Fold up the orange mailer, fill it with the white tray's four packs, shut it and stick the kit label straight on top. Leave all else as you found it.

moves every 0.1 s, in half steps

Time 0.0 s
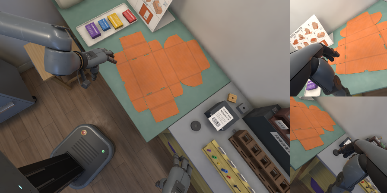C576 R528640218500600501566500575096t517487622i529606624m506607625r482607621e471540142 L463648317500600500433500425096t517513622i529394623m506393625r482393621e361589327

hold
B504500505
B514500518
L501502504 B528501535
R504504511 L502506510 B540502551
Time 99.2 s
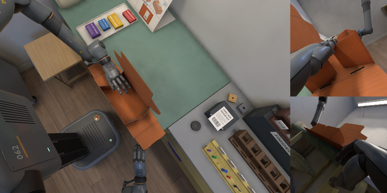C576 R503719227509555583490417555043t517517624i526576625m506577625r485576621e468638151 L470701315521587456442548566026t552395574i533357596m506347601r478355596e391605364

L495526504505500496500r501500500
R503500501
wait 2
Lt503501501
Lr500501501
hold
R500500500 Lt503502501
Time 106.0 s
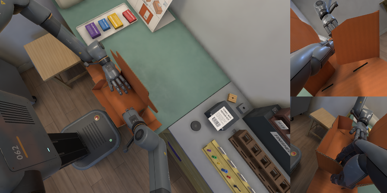C576 R491687266500600500449500586026t517525623i525568625m506568625r485569621e511595172 L470702316527588460446548569029t558397574i533357596m506347601r478355596e390606364

Rt500505500i499495500m500494500r500495500
Ri499494500
Rt500504500i499494500m500494500r500495500
Rt500503501i499494500m500494500r500495500 Lr501501501
R503502501t500503501i499494500m500494500r500495500
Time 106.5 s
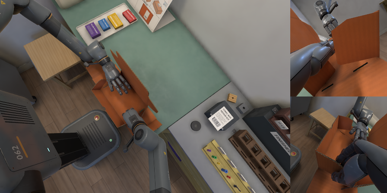C576 R490687267500600500449500586013t517531624i525560625m506560625r486562621e511595172 L470702316527587460446548569029t558397574i533357596m506347601r478355597e390606364

Rt500504500i499494500m500494500r500495500
Rt500507500i499494500m500494500r500495500 Lr501501501
Rt500507499i499494499m500495499r500495500
Rt500506499r500495500
Rt501505498i500496499r501493500
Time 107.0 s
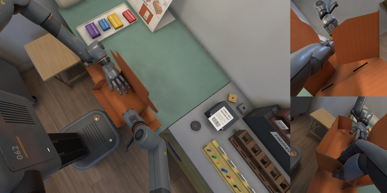C576 R490687266500600500449500586000t517536624i524553625m506553625r487554621e511595172 L470702316527587460446548569029t558397574i533357596m506347601r478356597e390606364

Rt502514495i499492497m500496498r501493500
Rt503522491i499487494m500493496
Rt503523490i499486493m500492496
Ri499486494
Rt503522491
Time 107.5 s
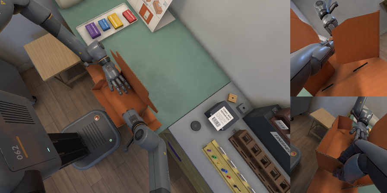C576 R490687266500600500449499586000t517539623i524553625m506552625r487547621e511596172 L470702316527588460446548569029t558397574i533357596m506347601r478356597e390606364

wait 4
Lr501500500
R504500501
hold
hold
hold
L493520498495500508500
L490516497491500512500
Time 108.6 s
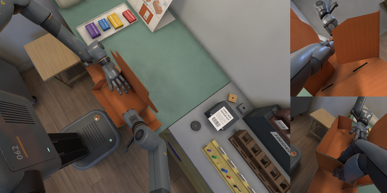C576 R491687266500600500449499586000t517538623i524552625m506552625r487547621e511595172 L470702315527587460445548568029t558397574i533357596m506347601r478356597e390606364

L490510495489498517500
L489504493488496519500
L487498494486496520500
L485494495484498521500
L482494498485498518500
